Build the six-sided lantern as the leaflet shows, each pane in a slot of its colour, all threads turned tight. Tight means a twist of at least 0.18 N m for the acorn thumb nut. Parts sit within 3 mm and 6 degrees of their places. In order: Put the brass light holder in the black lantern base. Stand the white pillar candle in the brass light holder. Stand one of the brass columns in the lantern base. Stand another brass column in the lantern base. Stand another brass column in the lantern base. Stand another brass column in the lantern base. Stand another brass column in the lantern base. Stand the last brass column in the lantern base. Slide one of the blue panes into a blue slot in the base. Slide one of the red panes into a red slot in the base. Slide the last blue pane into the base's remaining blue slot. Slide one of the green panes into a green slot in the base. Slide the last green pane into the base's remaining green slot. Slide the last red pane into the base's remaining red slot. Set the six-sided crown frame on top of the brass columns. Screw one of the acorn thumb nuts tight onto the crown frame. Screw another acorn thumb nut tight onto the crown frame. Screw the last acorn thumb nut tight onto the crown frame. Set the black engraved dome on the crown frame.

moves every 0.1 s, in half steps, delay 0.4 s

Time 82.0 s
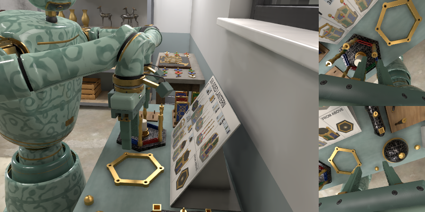C523 R485573380500600500482500402052e419531353 L487582459501600501416501445026e490527531

L565504579500458500500
L568502579502456499500
L568502576502458499500
L565504576500458497500
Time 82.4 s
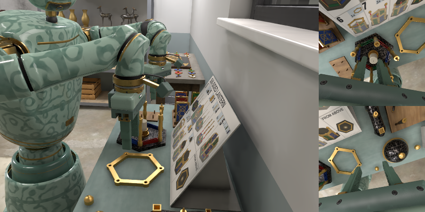C523 R485573380500600500482500402052e419531353 L500578474500600500437500422026e490524546

L562514574499458498500
L558528569500460500500
L539544546502470499500
L519550523502482499500
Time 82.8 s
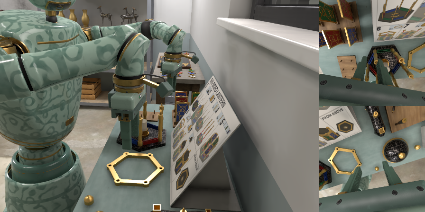C523 R485573380500600500482500402052e419531353 L515579491499600500466500406026e489524559

L506532508
hold
hold
L497498500
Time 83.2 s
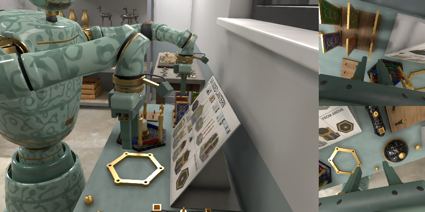C523 R485573380500600500482500402052e419531353 L527585505500600500494500400026e488528566

L497502500
L497518500499500498500
L496534498
L497546500
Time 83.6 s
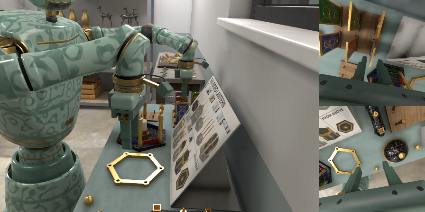C523 R485573380500600500482500402052e419531353 L528590506500600500497500400026e488530566

L499550498
L500542500
L498528501
L498514501
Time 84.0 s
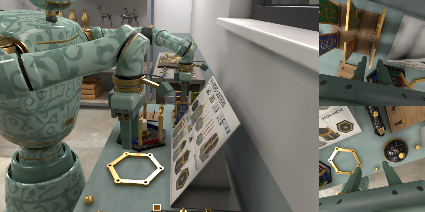C523 R485573380500600500482500402052e419531353 L528594506500600500497500400026e488532566

hold
hold
hold
L497498500500500500475
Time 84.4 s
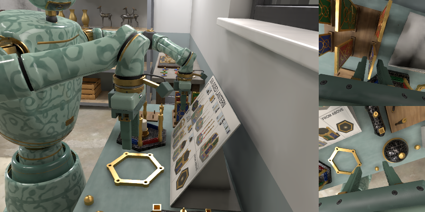C523 R485573380500600500482500402052e419531353 L528603506500600500497500400026e488537566

hold
hold
hold
L500486500
L500464500
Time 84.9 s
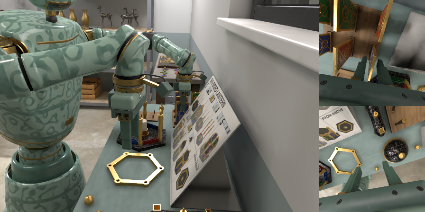C523 R485573380500600500482500402052e419531353 L528603506500600500497500400014e488538566

L493438498500506500500
L480418493500514500500
L468408486500522500500
L456408480500526500500
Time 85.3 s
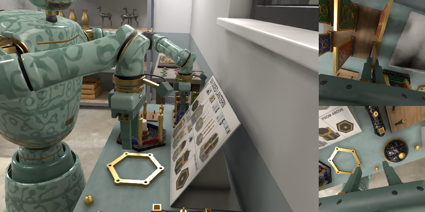C523 R485573380500600500482500402052e419531353 L528602506500600500497500400005e488537566

L449412478500528500500
L446412477501528502500
L443412477501528502500
L440416475500528500500
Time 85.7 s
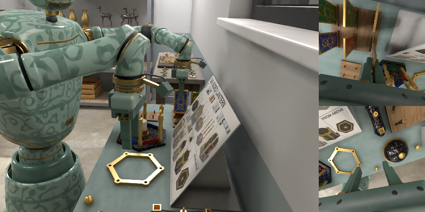C523 R485573380500600500482500402052e419531353 L524586504501600499487499401005e487528567

L433442472498528501500
L422484468500528503500
L430528469501524502500
L456564480500516500500
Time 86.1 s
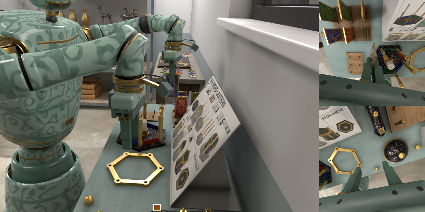C523 R485573380500600500482500402052e419531353 L513568499501600500467500406005e485517567

L480582493500510500500
L493584500e514560502
L498582501
L498584501
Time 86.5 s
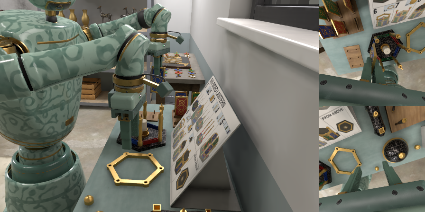C523 R485573380500600500482500402052e419531353 L498563493501600500449500414005e485513565

L498578501
L498568501
L498546501
L497520500
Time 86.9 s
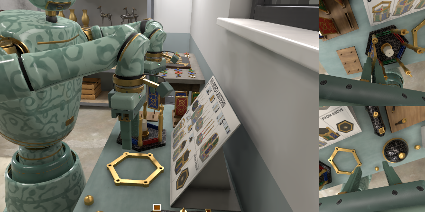C523 R485573380500600500482500402052e419531353 L496582492500600500445500417005e488525565

hold
hold
hold
L498502501501500504500
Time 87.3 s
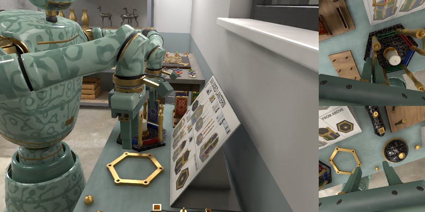C523 R485573380500600500482500402052e419531353 L495597492500600500445500416005e489535565

L498504504502500506500
L498508504501500504500
L497512502
L498518501
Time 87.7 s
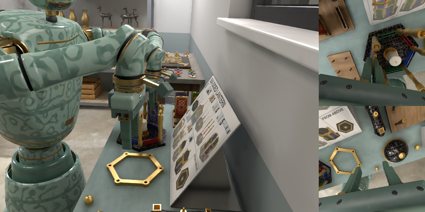C523 R485573380500600500482500402052e419531353 L495597492500600500445500416005e489535565

L498526501
L498528501
hold
hold
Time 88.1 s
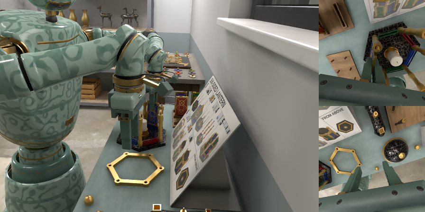C523 R485573380500600500482500402052e419531353 L495599493497600500445499416005e489536565

hold
L497504502
L498488501
L502484499
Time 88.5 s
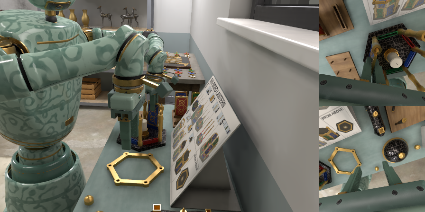C523 R485573380500600500482500402052e419531353 L496599492498600500445499416005e489537564

L500488500499500498500
hold
hold
L496502501499500498500
L493504500498500494500
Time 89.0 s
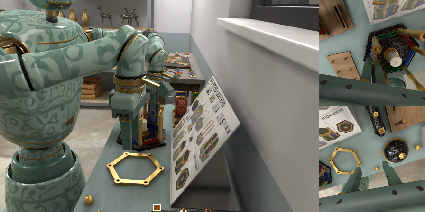C523 R485573380500600500482500402052e419531353 L496598492497600500445499416005e489535564

L494508502
L497512502
L500520500
L500526500
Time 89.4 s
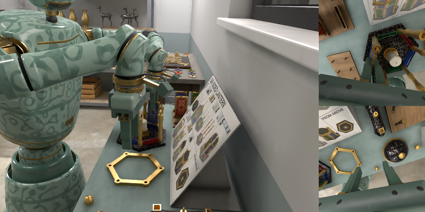C523 R485573380500600500482500402052e419531353 L496598492498600500445499416005e489536565

L498528501
hold
hold
hold
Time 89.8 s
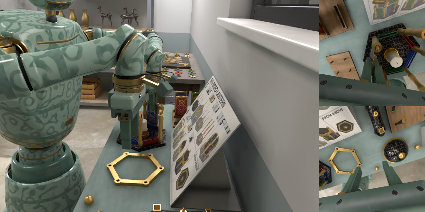C523 R485573380500600500482500402052e419531353 L495599492500600499445500416005e488536565

L496504501
L499488498500500500500
L500484497
hold
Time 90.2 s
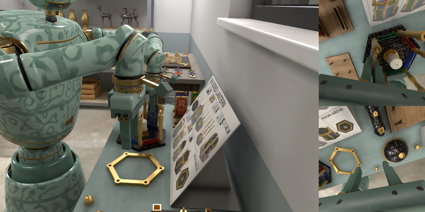C523 R485573380500600500482500402052e419531353 L496600492501600499445500416005e489537565

hold
hold
hold
hold
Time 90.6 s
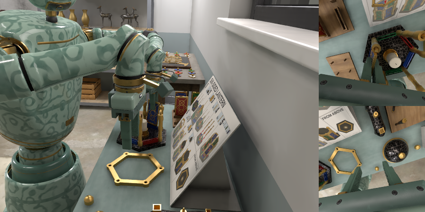C523 R485573380500600500482500402052e419531353 L496598492501600499445500416005e489536564

hold
L501498502
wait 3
L500500500
L497502502495500494500
L494506505492500489500
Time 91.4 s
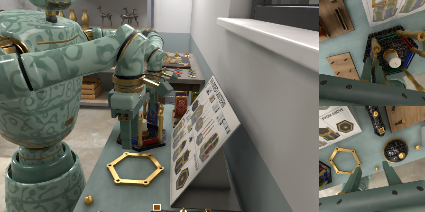C523 R485573380500600500482500402052e419531353 L496598492501600499445500416005e489536564

L492508503
L496512501
L499518498500500500500
L498528501
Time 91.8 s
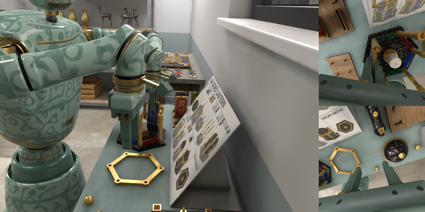C523 R485573380500600500482500402052e419531353 L496598492504600497445500416005e488536565

hold
L495528504
hold
hold
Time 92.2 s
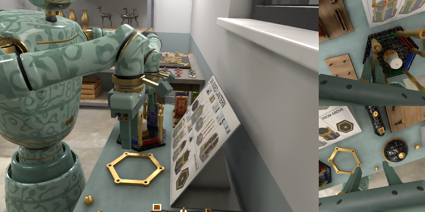C523 R485573380500600500482500402052e419531353 L496600492507600496445500416005e488537567

L495512504
L497502502501500502500
L497492500e502502499
L500484497502500499500
L502486499
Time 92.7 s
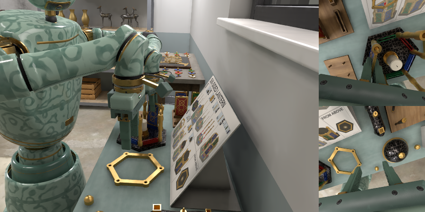C523 R485573380500600500482500402052e419531353 L496600492508600495445500416005e488538567

hold
hold
L500498500
L500498500499500498500
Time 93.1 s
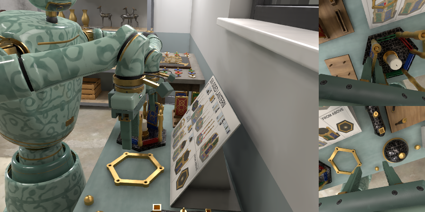C523 R485573380500600500482500402052e419531353 L496599492507600495445500416005e488538567

L498498501496500495500
L497500502492500493500
L494500502491500491500
L496498501492500493500
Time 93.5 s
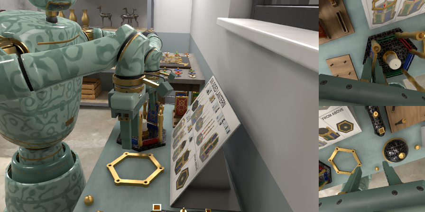C523 R485573380500600500482500402052e419531353 L496598492508600496445500416005e488537566

L498498501495500496500
hold
hold
hold
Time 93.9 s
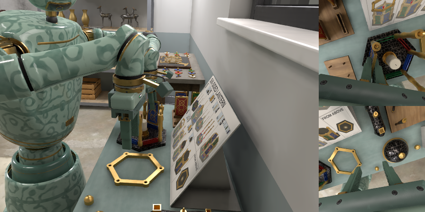C523 R485573380500600500482500402052e419531353 L496598492513599490445499416005e487538569

L498502501502502499500
L498504501
L498508501
L498512501502500499500
L498520501
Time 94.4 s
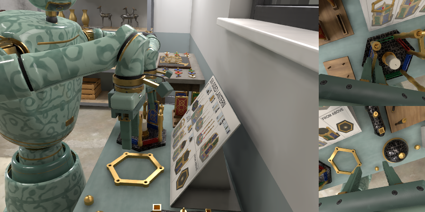C523 R485573380500600500482500402052e419531353 L496598492514598489445498416005e487539571

L497522500
L498514501
hold
L498502501
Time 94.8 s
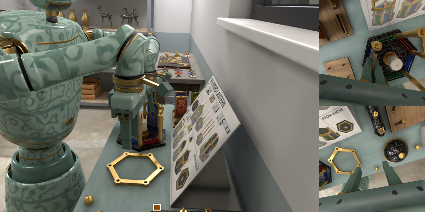C523 R485573380500600500482500402052e419531353 L496601492515598490445500417005e487540570

hold
L498502501500500500521
hold
L500500500
hold
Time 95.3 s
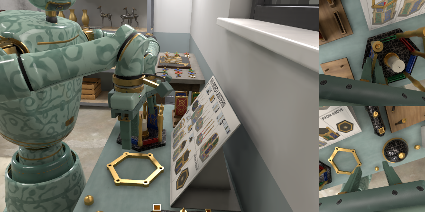C523 R485573380500600500482500402052e419531353 L496603492515598490445500417005e487542570

L499494498
L500472500
L501444502
L505422506501494502500
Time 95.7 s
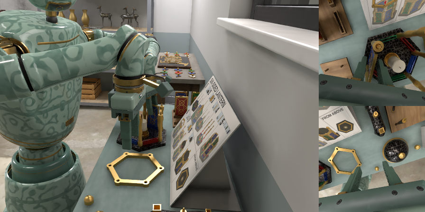C523 R485573380500600500482500402052e419531353 L496603492515598490445500417026e487542570

L515416517502488503500
L537434537502480506500
L559458556503472508500
L567476565504470509500
